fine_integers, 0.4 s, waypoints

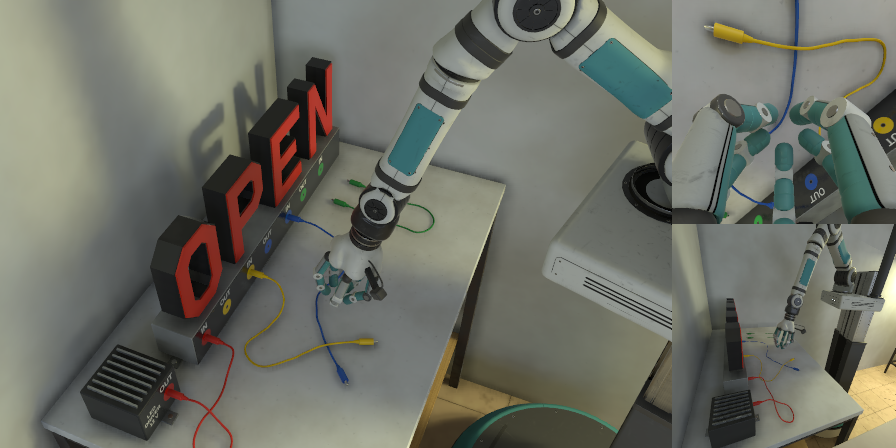R 497 296 101, 24 18 -95, 96 6 26, 28, tips 0 -22 147, 21 -6 147, 13 18 147, -13 18 146, -20 -6 147. Base. Camera -34 977 1117, 44 -56 -70, -78 -62 0
49653,29569,10058,20639,22424,4586,2812,0,-2219,14655,2064,-641,14683,1290,1764,14654,-1297,1793,14630,-2036,-649,14669,0,0,0

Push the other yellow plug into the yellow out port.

48919,29504,10045,21871,21784,3958,2920,0,-2253,14671,2122,-646,14708,1334,1827,14701,-1327,1860,14676,-2100,-657,14696,26,6,-2
